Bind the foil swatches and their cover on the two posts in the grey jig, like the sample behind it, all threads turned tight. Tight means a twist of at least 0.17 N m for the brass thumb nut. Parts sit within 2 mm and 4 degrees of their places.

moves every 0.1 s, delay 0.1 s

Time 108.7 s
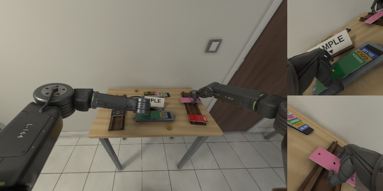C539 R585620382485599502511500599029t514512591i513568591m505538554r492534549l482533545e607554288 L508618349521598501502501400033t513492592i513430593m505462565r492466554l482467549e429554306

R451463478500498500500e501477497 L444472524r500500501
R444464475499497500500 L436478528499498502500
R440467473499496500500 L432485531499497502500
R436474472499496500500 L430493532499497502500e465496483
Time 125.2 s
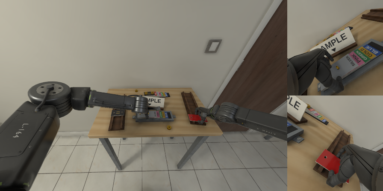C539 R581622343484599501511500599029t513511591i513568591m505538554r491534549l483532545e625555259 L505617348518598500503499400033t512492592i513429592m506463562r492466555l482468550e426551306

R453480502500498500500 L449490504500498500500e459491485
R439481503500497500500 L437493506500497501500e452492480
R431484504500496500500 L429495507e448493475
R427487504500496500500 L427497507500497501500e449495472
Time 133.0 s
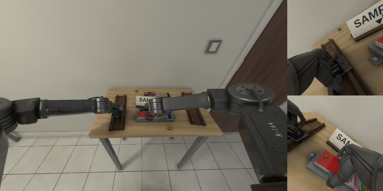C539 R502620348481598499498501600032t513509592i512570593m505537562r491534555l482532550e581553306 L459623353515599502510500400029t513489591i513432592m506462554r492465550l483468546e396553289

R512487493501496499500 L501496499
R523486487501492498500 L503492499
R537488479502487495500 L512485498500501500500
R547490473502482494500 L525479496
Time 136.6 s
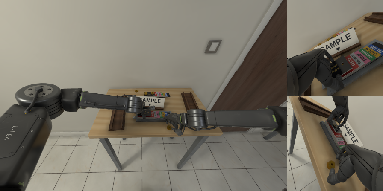C539 R537623329500600500447500585022t513515590i514562591m505537562r492534555l482533550e614550281 L501617348523597501503500400029t513489591i513432592m506462554r492465550l483468546e421552304

R499506499 L499501498
R499506499 L500501498
R499506499 L500502498
R499506499 L500502499
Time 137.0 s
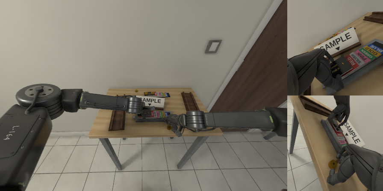C539 R537626329500600500447500585023t513515590i514563591m505537562r492534555l482533550e613552282 L501617348523597501503500400029t513488591i513432592m506462554r492465550l483468546e421553304

R499506499 L499503499
R500505499 L499504500
L499504499
L499503499
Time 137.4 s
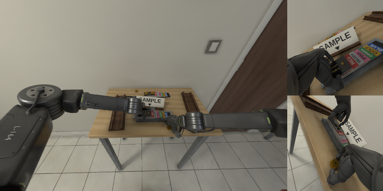C539 R537627329500600500447500585023t513515590i514563591m505537562r492534555l482533550e613553282 L501618348523597501503500400029t513488591i513432592m506462554r492465550l483468546e421553304

hold
R499500499
hold
hold
hold
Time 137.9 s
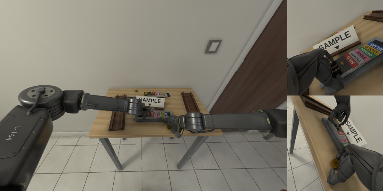C539 R537628329500600500447500585023t513515590i514563591m505537562r492534555l482533550e613553282 L501619348523597501503500400029t513488591i513432592m506462554r492465550l483468546e421554304

hold
hold
R498499499
L500499499
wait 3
Rt500502500i500497500 Lt500496499i500504499
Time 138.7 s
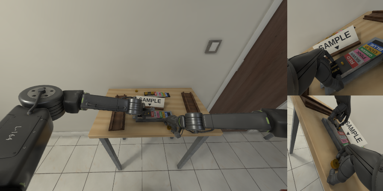C539 R536628329500600500448500585023t513515590i514563591m505537562r492534555l482533550e613553283 L501619348523597501503500400029t513488591i513432592m506462554r492465550l483468546e421554304

Rt501504500i501495500 Lt500499500i500501500
Rt501504500 Lt500501500i500499500
Rt501503500i501495500 Lt499502500i500498500
Rt500503500i500496500 Lt500503500i500497500
Ri500496500 Lt500503501i500498501m500501503r500500502l500500501
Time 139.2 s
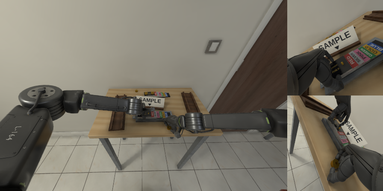C539 R536628329500600500447500585016t514519590i515557591m505537562r492534555l482533550e613553283 L501619348523597501503500400031t513490591i513431592m506462554r492465550l483468546e422554304

Rt500503500i500496500 Lm500500505r500500503l500500503
Rt501503500i501495500 Lm500500505l500500502
Rt500500499i500499499 Lm500500505r499500503
Rt500502499i500498499m500500498r500500498l500500498 Ll500500501
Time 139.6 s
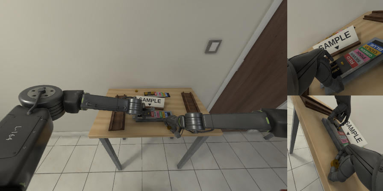C539 R536628329500600500447500585012t514521591i515554592m505537562r492534555l482533550e613553283 L501619348523597501503500400033t513492592i513430593m506463559r492465552l483468548e422554305

Rm500500497l501500498
Rt500504499i500496499r500500497 Lr500500501l500500501
Ri501495499m500500497l501500498 Lr500500501l500500501
Rr500500498
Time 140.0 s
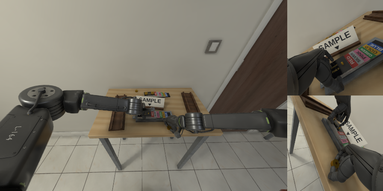C539 R536628329500600500447500585012t514522590i514555592m505537559r492534553l483533548e613553283 L501619348523597501503500400033t513492592i513430593m506463562r491466554l482468549e422554305

Rt500502500i501496499m500500497r500501498l500500498 Lt500500499
Rl500501499 Lr500501501
Rt500502499m500500499
R499499499 L499499499
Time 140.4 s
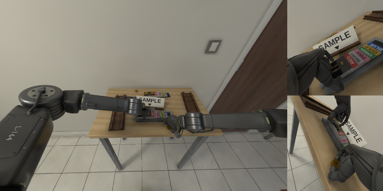C539 R536628329500600500447500585012t514522591i515555592m505537556r492534551l482533546e613553283 L501619348523597501503500400033t513492592i513430593m506463562r491466555l482468549e422554305

R499496499 L499495499
R498491499 L497490499
R493482503500499500500 L484484498
R485473508500497500500 L468480497500500501500e473485488
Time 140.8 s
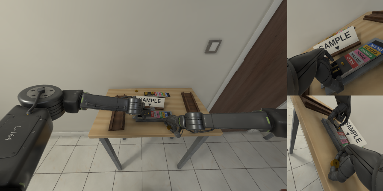C539 R536626329500600500447500585011t514522591i515555592m505537556r492535551l482534546e613552282 L501617348523597501503500400033t513492591i513430593m506463562r491466556l482468549e420553304

R474466516500495500500 L451478496500500503500e462479481
R464464522500494499500 L438477496500500505500
R456466527500493500500 L431477495500500507500
R451470530500492500500 L427478495500500508500
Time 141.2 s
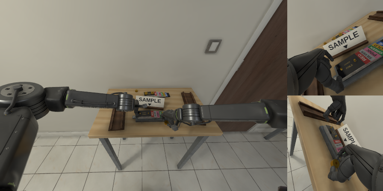C539 R529617334500600500443500582011t514522591i515555592m505537556r492535551l482534546e606545289 L487611347520598501503501400033t513492591i513430593m506463562r491466556l482468549e407546297

R451475531500492500500 L427478495500500508500e451486461
R453479530500492500500 L427478495500500508500e454486458
R459485526500493500500i500496498m500500501 L427477494499500508500
R466491521501494501500i500495498 L427477494499500508500
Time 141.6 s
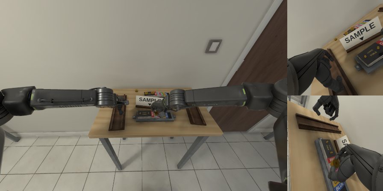C539 R516610342501600499438501578011t514522591i515555592m505537556r492535551l482534546e596541296 L467605346513599501503501400033t513492591i513430593m506463562r491466556l482468549e396543288

R478496514t500503499m500500499r500501499l500500499 L428478494499500508500
R488498507i501494497r500501498 L431479495499500507500
Rt500502499i501496498 L439481495500500507500e475502462
Rt500501499r499500500 L449483496500500506500e482500469
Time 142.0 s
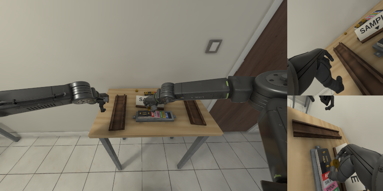C539 R508608348500600500434500575011t514522591i514555592m505537556r492535550l482534545e589540301 L445598345505600501503500400033t513492591i513430593m506463562r491466556l482468549e384542273

Rm500500501 L466489496
Rr500499501l500500501
L493497499
hold
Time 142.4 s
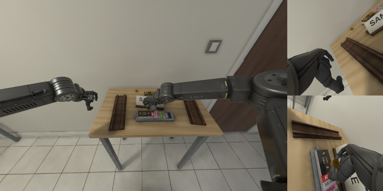C539 R507608348500600500433500575012t514522591i515555592m505537556r491535550l482534546e588540302 L431594344501600501502501400033t513492591i513430593m506463562r491466556l482468549e379543265

hold
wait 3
L502499499
R502500499
L502499499
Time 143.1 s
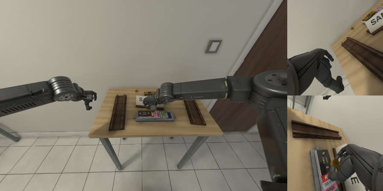C539 R507608348500600500434500575012t514522591i515555592m505537557r492534550l482534546e588540302 L431594344500600500503500400033t513492591i513430593m506463562r491466556l482468549e379542265

hold
hold
R501499499
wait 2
R501500499
R501503499
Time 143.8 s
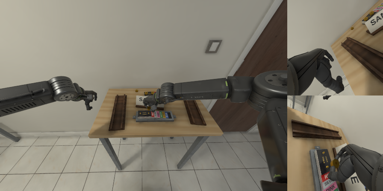C539 R508608348500600500434500575012t514522591i515555592m505537557r492534550l482534546e588540301 L431594344500600500503500400033t513492591i513430593m506463562r491466556l482468549e379542265

R500505499
R500507499
R500507499
R500507499e497501502
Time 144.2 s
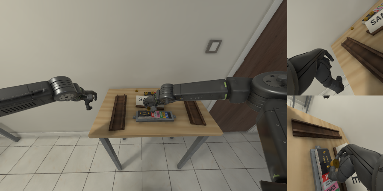C539 R507610348500600500434500575012t514522591i515555592m505537557r492534550l482534546e588541302 L431594344500600500503500400033t513492591i513430593m506463562r491466556l482468549e379542265

R501507499
R501507499
R501507499
R500508499
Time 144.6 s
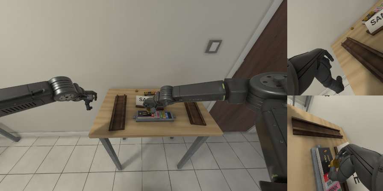C539 R507612349500600500433500575012t514522591i515555592m505537557r492534550l482534546e588542302 L431594344500600500503500400033t513492591i513430593m506463562r491466556l482468549e379542265

R500508499
R500507499
R501506499
R501505499
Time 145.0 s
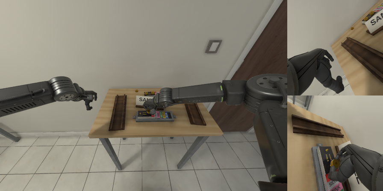C539 R507615349500600500433500575012t514522591i515555592m505537557r492534550l482534546e587543303 L431594344500600500503500400033t513492591i513430593m506463562r491466556l482468549e379542265

hold
R500502499
R500502499
R500501498
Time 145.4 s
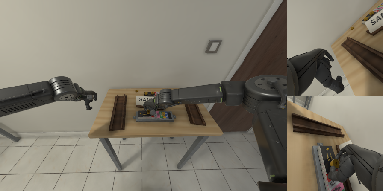C539 R507616349500600500433500575012t514522591i515555592m505537557r492534550l482534546e587544303 L431594344500600500503500400033t513492591i513430593m506463562r491466556l482468549e379542265

R501501498
R501501498
R502501499
R501501499
